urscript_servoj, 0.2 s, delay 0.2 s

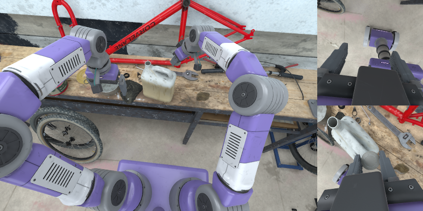R joints -11 41 7 73 -14 49 -24, 610 -18 320, 33 32 -89, 70 -72 0, 39. L joints -3 1 4 107 -21 75 12, 364 228 382, 0 0 -100, 0 -100 0, 94. Torso joints 328. Camera 35 7 890, 48 5 -87, 11 -99 0
servoj([-0.1960, 0.7211, 0.1222, 1.2658, -0.2372, 0.8476, -0.4254]) # right
rq_move(149) # right
servoj([-0.0470, 0.0212, 0.0652, 1.8709, -0.3618, 1.3070, 0.2171]) # left
rq_move(0) # left
set_torso([0.328])

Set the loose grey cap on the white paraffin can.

servoj([-0.3760, 0.9315, 0.0920, 0.9860, -0.2702, 0.9334, -0.2819]) # right
rq_move(176) # right
servoj([-0.0463, 0.0212, 0.0646, 1.8704, -0.3611, 1.3069, 0.2156]) # left
